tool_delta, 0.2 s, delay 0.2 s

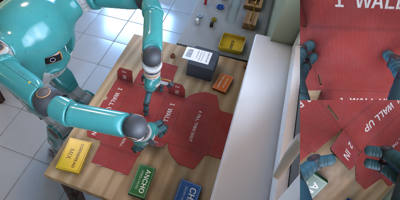R 8 940 582, 21 90 39, 75 -40 52, 43, tips 0 -31 128, 12 29 131, -12 30 131. L 11 983 792, 1 100 0, -37 0 -93, 116, tips 0 67 145, 12 -67 147, -12 -65 146. Base. Camera 1000, 0 78 63, 100 0 0

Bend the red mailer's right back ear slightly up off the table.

R521552514500500500499t500501502i500501500m500500500 L500498517499499500485t500497501i500506502m500509503 B500500500
